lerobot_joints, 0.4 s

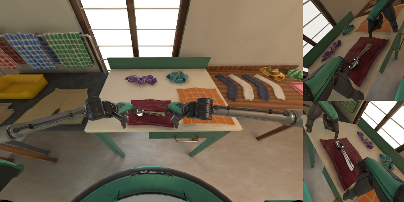R joints 71 63 -98 131 36 -51 59, 366 -103 919, -5 6 -100, 89 46 -2, 58, tips 15 -3 126, 15 96 126, 6 43 73, -10 40 65, -21 39 59. L joints 43 64 -68 132 39 -55 45, 365 113 920, -6 -6 -100, -88 48 2, 60, tips 15 4 124, 15 -98 125, 6 -44 74, -10 -40 66, -22 -39 59. Torso joints 340. Base. Head 0 48. Camera 96 0 1392, 64 0 -77, 0 -100 0
{"right_j1.pos": 71.5, "right_j2.pos": 63.1, "right_j3.pos": -98.4, "right_j4.pos": 131.4, "right_j5.pos": 36.0, "right_j6.pos": -50.5, "right_j7.pos": 59.2, "right_grip.pos": 60, "right_thumb_x.pos": 14.9, "right_thumb_y.pos": -2.8, "right_thumb_z.pos": 125.6, "right_index_x.pos": 15.2, "right_index_y.pos": 96.0, "right_index_z.pos": 126.4, "right_middle_x.pos": 6.4, "right_middle_y.pos": 43.4, "right_middle_z.pos": 72.9, "right_ring_x.pos": -9.8, "right_ring_y.pos": 40.2, "right_ring_z.pos": 64.7, "right_little_x.pos": -21.2, "right_little_y.pos": 39.3, "right_little_z.pos": 58.6, "left_j1.pos": 43.0, "left_j2.pos": 64.2, "left_j3.pos": -68.3, "left_j4.pos": 131.7, "left_j5.pos": 38.5, "left_j6.pos": -55.3, "left_j7.pos": 45.1, "left_grip.pos": 63, "left_thumb_x.pos": 15.5, "left_thumb_y.pos": 4.2, "left_thumb_z.pos": 124.4, "left_index_x.pos": 15.4, "left_index_y.pos": -97.8, "left_index_z.pos": 125.2, "left_middle_x.pos": 5.7, "left_middle_y.pos": -43.8, "left_middle_z.pos": 74.3, "left_ring_x.pos": -9.7, "left_ring_y.pos": -40.0, "left_ring_z.pos": 65.7, "left_little_x.pos": -21.5, "left_little_y.pos": -39.1, "left_little_z.pos": 59.4, "t1.pos": 340.2, "forward.pos": 0.0, "left.pos": 0.0, "turn_left.pos": 0.0, "pan.pos": 0.1, "tilt.pos": 48.1}

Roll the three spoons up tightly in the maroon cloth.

{"right_j1.pos": 79.2, "right_j2.pos": 60.3, "right_j3.pos": -100.9, "right_j4.pos": 118.5, "right_j5.pos": 63.2, "right_j6.pos": -37.6, "right_j7.pos": 24.9, "right_grip.pos": 56, "right_thumb_x.pos": 15.0, "right_thumb_y.pos": 0.0, "right_thumb_z.pos": 124.5, "right_index_x.pos": 15.3, "right_index_y.pos": 91.7, "right_index_z.pos": 125.3, "right_middle_x.pos": 6.6, "right_middle_y.pos": 43.4, "right_middle_z.pos": 74.7, "right_ring_x.pos": -9.8, "right_ring_y.pos": 40.2, "right_ring_z.pos": 66.3, "right_little_x.pos": -20.5, "right_little_y.pos": 39.2, "right_little_z.pos": 59.5, "left_j1.pos": 50.4, "left_j2.pos": 61.3, "left_j3.pos": -68.7, "left_j4.pos": 119.1, "left_j5.pos": 62.8, "left_j6.pos": -48.2, "left_j7.pos": 14.0, "left_grip.pos": 53, "left_thumb_x.pos": 15.5, "left_thumb_y.pos": 0.0, "left_thumb_z.pos": 125.2, "left_index_x.pos": 15.4, "left_index_y.pos": -92.5, "left_index_z.pos": 126.1, "left_middle_x.pos": 5.7, "left_middle_y.pos": -43.9, "left_middle_z.pos": 74.3, "left_ring_x.pos": -9.8, "left_ring_y.pos": -39.9, "left_ring_z.pos": 65.7, "left_little_x.pos": -21.3, "left_little_y.pos": -39.2, "left_little_z.pos": 59.4, "t1.pos": 340.0, "forward.pos": -0.2, "left.pos": 0.0, "turn_left.pos": 0.0, "pan.pos": 0.0, "tilt.pos": 48.1}
